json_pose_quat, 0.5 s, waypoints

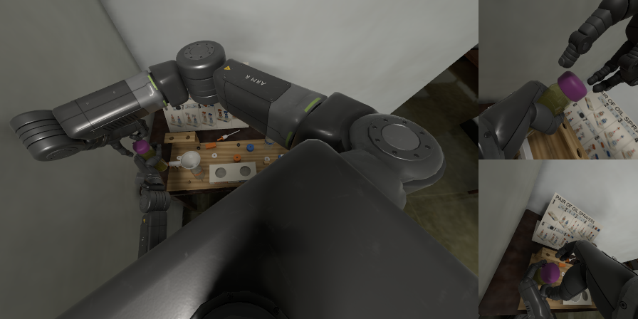R 448 69 1020, 1 0 -100, 64 -77 1, 66, tips 15 6 125, 24 87 126, 6 87 126, -10 40 66, -21 39 59. L 481 36 919, 62 -77 -16, -78 -63 0, 0, tips 16 -39 120, 21 -51 123, 5 -46 121, -12 -48 118, -27 -66 108. Base. Head -36 64. Camera 41 -35 1452, 35 -26 -90, -59 -81 0
{"right": {"position": [0.448, 0.069, 1.020], "rotation": [0.002, 0.940, 0.341, 0.005], "gripper": 0.066, "thumb": [0.015, 0.006, 0.125], "index": [0.024, 0.087, 0.126], "middle": [0.006, 0.087, 0.126], "ring": [-0.010, 0.040, 0.066], "little": [-0.021, 0.039, 0.059]}, "left": {"position": [0.481, 0.036, 0.919], "rotation": [0.281, 0.686, -0.328, 0.585], "gripper": 0.000, "thumb": [0.016, -0.039, 0.120], "index": [0.021, -0.051, 0.123], "middle": [0.005, -0.046, 0.121], "ring": [-0.012, -0.048, 0.118], "little": [-0.027, -0.066, 0.108]}, "base": [0.000, 0.000, 0.000], "head": [-0.633, 1.124]}

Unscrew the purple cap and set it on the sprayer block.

{"right": {"position": [0.449, 0.070, 0.997], "rotation": [0.002, 0.945, 0.326, 0.008], "gripper": 0.064, "thumb": [0.015, 0.008, 0.125], "index": [0.024, 0.086, 0.126], "middle": [0.006, 0.084, 0.126]}, "left": {"rotation": [0.281, 0.687, -0.328, 0.584], "thumb": [0.017, -0.058, 0.113], "index": [0.020, -0.039, 0.118], "middle": [0.005, -0.046, 0.120], "ring": [-0.012, -0.047, 0.118], "little": [-0.026, -0.065, 0.108]}, "head": [-0.630, 1.123]}
